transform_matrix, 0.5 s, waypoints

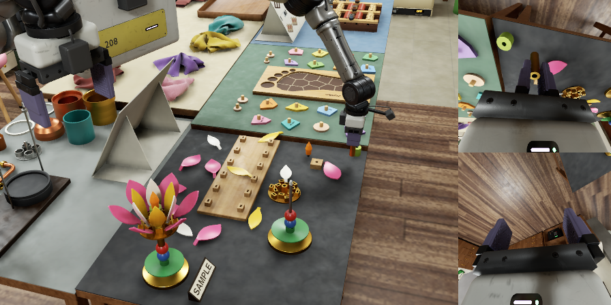R 469 -389 649, 0 0 -100, 0 100 0, 94. L 404 546 94, 0 0 -100, 41 -91 0, 16. Base. Camera 1073 -701 975, -58 60 -55, 74 68 -5
right matrix: -1.000 0.000 0.000 0.469 0.000 1.000 0.001 -0.389 0.000 0.001 -1.000 0.649; gripper: 0.094
left matrix: 0.910 0.414 0.002 0.404 0.414 -0.910 0.001 0.546 0.002 0.000 -1.000 0.094; gripper: 0.016
base: 0.000 0.000 0.000

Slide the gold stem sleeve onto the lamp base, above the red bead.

right matrix: -1.000 0.000 0.000 0.469 0.000 1.000 0.000 -0.390 0.000 0.000 -1.000 0.650
left matrix: 0.910 0.414 0.000 0.428 0.414 -0.910 -0.002 0.378 -0.001 0.002 -1.000 0.192; gripper: 0.012
